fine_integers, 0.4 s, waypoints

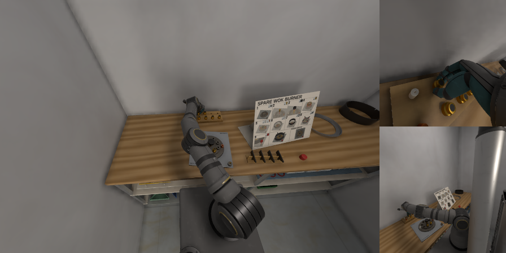R 704 36 33, 15 11 -98, 59 -81 0, 16, tips 13 23 104, 20 52 105, 6 51 105. Base. Camera 17 153 694, 65 -5 -76, -7 -100 0
70368,3569,3320,-29166,-9542,-2727,1613,1256,2271,10418,2049,5153,10511,562,5134,10461,0,0,0

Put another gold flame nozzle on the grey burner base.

68518,787,8755,-28753,-10533,-2702,77,1347,3321,10141,1877,4583,10354,546,4668,10294,0,7,0
